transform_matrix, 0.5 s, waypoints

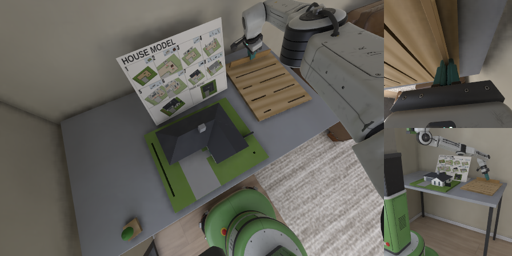R 893 -431 827, -4 -43 -90, 100 -9 0, 7. Base. Head -29 69. Camera 492 168 1349, 32 -17 -93, -48 -88 0
matrix: 0.085 0.995 -0.042 0.893 0.896 -0.095 -0.433 -0.431 -0.435 -0.001 -0.900 0.827; gripper: 0.007
base: 0.000 0.000 0.000
head: -0.498 1.199

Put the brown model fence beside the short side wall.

matrix: 0.046 0.999 -0.021 0.884 0.898 -0.051 -0.436 -0.413 -0.437 0.001 -0.900 0.980; gripper: 0.000
head: -0.499 1.197
